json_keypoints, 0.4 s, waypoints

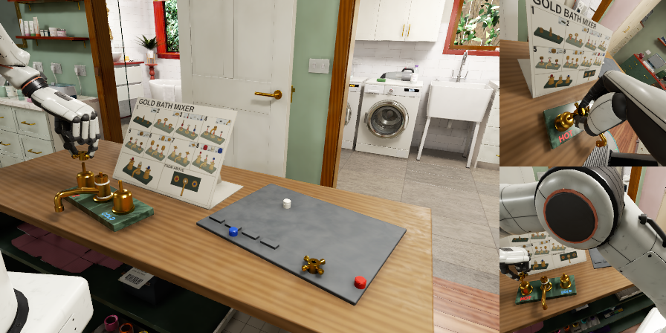R 677 182 147, 1 -1 -100, 15 -99 1, 8, tips 21 45 176, 22 86 179, 9 64 90, -14 60 80, -31 59 72. Base. Camera -191 -369 464, 93 6 -36, 8 -100 2
{"arm": {"points": [676.0, 182.9, 267.0, 674.6, 195.8, 146.8, 678.9, 167.7, 147.1], "thumb": [21.2, 45.0, 176.1], "index": [22.0, 85.5, 178.6], "middle": [9.3, 63.9, 89.6], "ring": [-14.1, 60.2, 79.8], "little": [-31.1, 59.1, 71.9]}, "base": [0.0, 0.0, 0.000]}

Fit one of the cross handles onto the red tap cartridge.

{"arm": {"points": [678.5, 189.9, 265.3, 677.9, 199.8, 145.3, 681.0, 180.0, 145.4], "thumb": [23.0, 59.5, 171.8], "index": [24.2, 71.2, 173.6], "middle": [9.3, 64.0, 89.6], "ring": [-14.3, 60.4, 79.6], "little": [-30.4, 58.8, 72.2]}, "base": [-0.6, 0.0, 0.000]}
